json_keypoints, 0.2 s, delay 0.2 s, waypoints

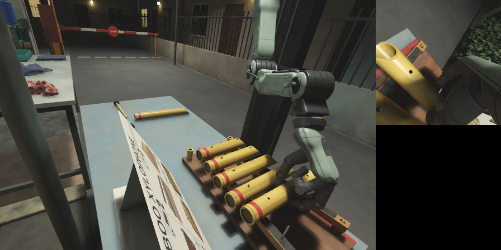R 264 615 122, 35 -11 -93, -28 94 -21, 35, tips 20 28 149, 31 83 150, 8 82 149, -13 52 67. Base. Camera 618 862 463, -24 -85 -48, -97 23 9
{"arm": {"points": [221.6, 627.3, 233.0, 271.9, 588.8, 127.4, 256.3, 640.5, 115.6], "thumb": [19.8, 28.2, 148.6], "index": [31.3, 82.7, 149.8], "middle": [8.5, 82.4, 149.2], "ring": [-13.3, 51.7, 66.9]}, "base": [0.0, 0.0, 0.000]}

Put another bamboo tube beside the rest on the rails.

{"arm": {"points": [222.5, 627.0, 223.1, 270.8, 595.5, 115.9, 259.3, 633.6, 107.3], "thumb": [22.1, 49.2, 143.6], "index": [29.7, 71.9, 147.0], "middle": [8.0, 73.4, 146.3], "ring": [-13.3, 50.8, 67.8]}, "base": [-0.1, 0.0, 0.000]}
